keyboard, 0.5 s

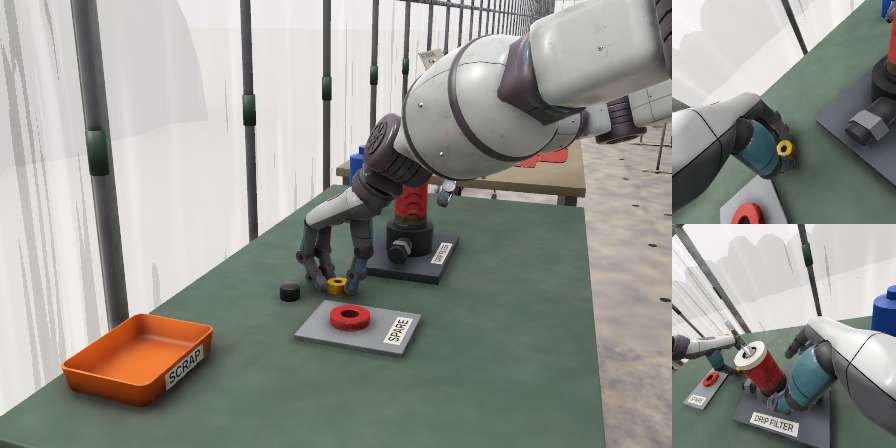R 149 305 1122, -25 62 -75, -95 0 31, 51, tips 22 9 153, 22 107 155, 8 55 93. L 6 390 923, 0 100 -1, 84 -1 -55, 24, tips 21 -35 153, 34 -79 155, 9 -79 154. Base. Camera 1171, 0 31 95, 100 -1 0

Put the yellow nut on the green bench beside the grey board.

R> a8 f7 s30 x7 thumb 0 4 0 index 0 -6 0 middle 0 0 1 L> r1 z4 thumb -2 25 7 index 2 -12 3 middle 0 -10 3
